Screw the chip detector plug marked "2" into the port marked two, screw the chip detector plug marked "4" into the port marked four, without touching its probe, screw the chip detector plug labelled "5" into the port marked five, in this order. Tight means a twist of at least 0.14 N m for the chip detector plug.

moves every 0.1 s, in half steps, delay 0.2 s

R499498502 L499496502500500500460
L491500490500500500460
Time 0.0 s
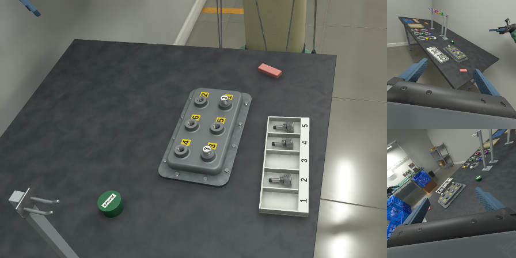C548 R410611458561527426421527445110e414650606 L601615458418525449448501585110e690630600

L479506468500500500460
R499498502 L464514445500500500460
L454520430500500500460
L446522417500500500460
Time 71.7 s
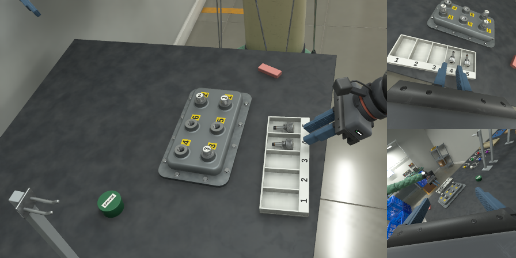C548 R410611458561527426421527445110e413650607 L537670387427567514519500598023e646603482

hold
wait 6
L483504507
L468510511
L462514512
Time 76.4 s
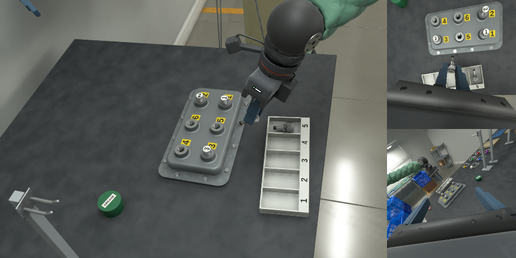C548 R410611458561527426421527445110e413650607 L508652388467595502558519579019e625584465

L438488500477520475500
L440494502479520477500
L442496499479520477500
L446500500479520477500
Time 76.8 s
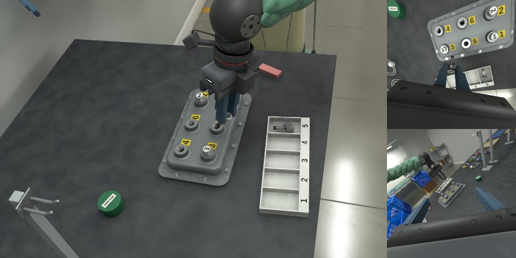C548 R410611458561527426421527445110e413650607 L495650387484598490571519568019e611578460

L449504501477520477500
L451508503477520475500
L455510504477520475500
L459512503479518477500
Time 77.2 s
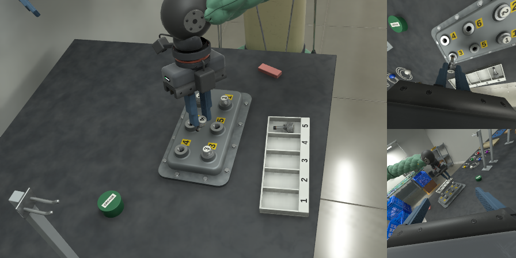C548 R409611458561527426421527445110e413650607 L483650386499597476583514554019e596574458

L466518505480518479500
L474516505482516480500
L485518504485514483500
L486516504489510489500
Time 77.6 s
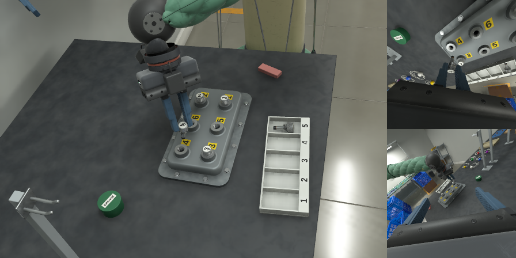C548 R409611458561527426421527445110e413650607 L474654387511591461592506540019e582572458

L495514503492506494500
L497510503497504495500
L501506502
hold
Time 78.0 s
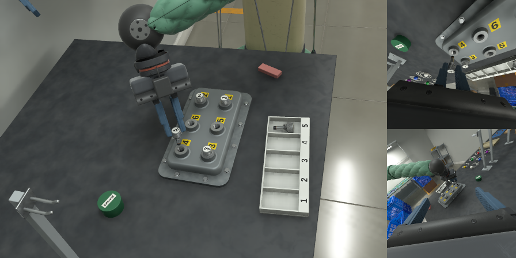C548 R409611458561527426421527445110e413650607 L471658387516586452595501532019e576573459

hold
hold
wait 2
L506496500
hold
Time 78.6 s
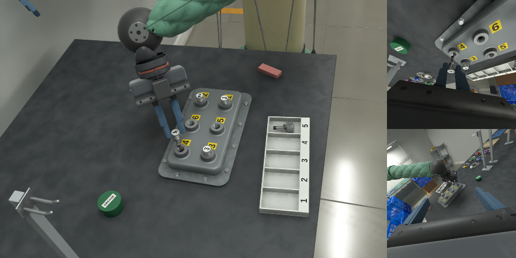C548 R409611458561527426421527445110e413650607 L470659387516586451595500531019e575573459

hold
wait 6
L504498501
L504500501
L502504501
